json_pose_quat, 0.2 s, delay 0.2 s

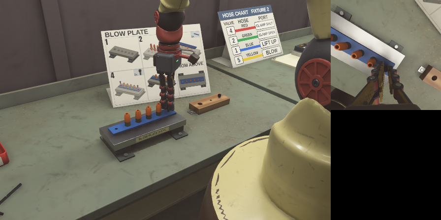R 508 -293 957, 0 0 -100, 23 -97 0, 8. Base. Camera 34 384 1392, 51 -71 -49, -81 -58 0
{"arm": {"position": [0.508, -0.293, 0.957], "rotation": [0.001, 0.993, 0.117, 0.001], "gripper": 0.008}, "base": [0.000, 0.000, 0.000]}

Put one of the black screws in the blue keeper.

{"arm": {"position": [0.508, -0.293, 0.953], "rotation": [0.002, 0.993, 0.116, 0.001], "gripper": 0.000}}
